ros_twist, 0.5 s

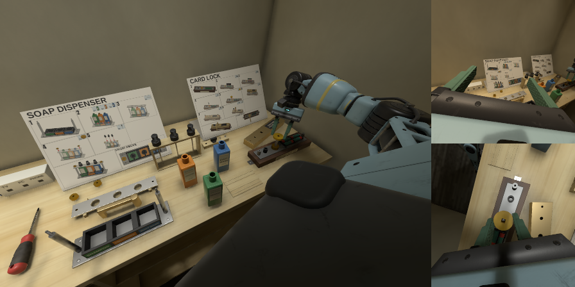R 389 -622 115, -9 34 -94, 97 25 0, 40. L 475 284 421, 76 -65 -7, -65 -75 -14, 110. Base. Head -43 42. Camera 166 -56 559, 55 -50 -67, -68 -74 0

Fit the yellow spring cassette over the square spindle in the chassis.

right_twist: {linear: {x: 0.001, y: -0.001, z: -0.009}, angular: {x: -0.01, y: -0.01, z: 0.00}}
right_gripper: {position: 0.034}
left_twist: {linear: {x: 0.000, y: 0.000, z: 0.000}, angular: {x: 0.00, y: 0.00, z: 0.00}}
left_gripper: {position: 0.110}
cmd_vel: {linear: {x: 0.000, y: 0.000}, angular: {z: 0.000}}
head: {pan: 0.00, tilt: 0.00}
